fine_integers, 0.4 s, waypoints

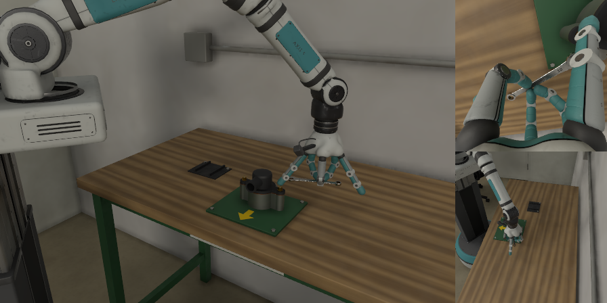R 693 -54 94, 0 0 -100, 58 81 0, 8, tips 0 -12 132, 103 -33 138, 7 10 132, -7 10 132, -102 -33 138. Base. Camera 159 -820 546, 31 88 -37, 94 -34 -1
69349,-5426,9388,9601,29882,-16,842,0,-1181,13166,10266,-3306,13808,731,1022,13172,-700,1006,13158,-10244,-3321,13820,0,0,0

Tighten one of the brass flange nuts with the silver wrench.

68520,-1387,10397,-592,31440,16,0,0,-966,13020,10233,-3294,13832,632,815,13025,-612,884,13033,-10223,-3313,13845,-14,2,-2
